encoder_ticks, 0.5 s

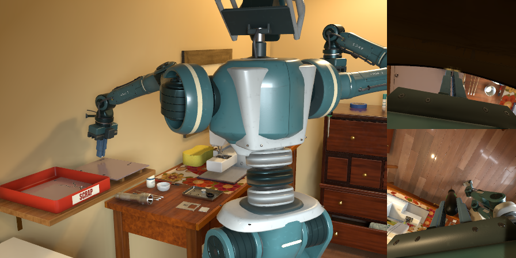R joints 79 111 -45 124 -66 115 -57, 213 -450 1205, 0 0 -100, -97 24 0, 25. L joints 98 -21 120 65 -108 -57 -7, 617 316 975, 18 11 -98, 52 -85 0, 6. Torso joints 470. Base. Camera -865 632 1382, 88 -42 -21, -44 -90 -2
2942,3316,1534,3458,1300,3361,1404,25,3168,1809,3419,2784,814,1399,1967,6,470,0,0,2048

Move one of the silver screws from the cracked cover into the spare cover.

2942,3315,1534,3458,1300,3362,1404,0,3163,1813,3418,2775,814,1400,1970,0,470,0,0,2048
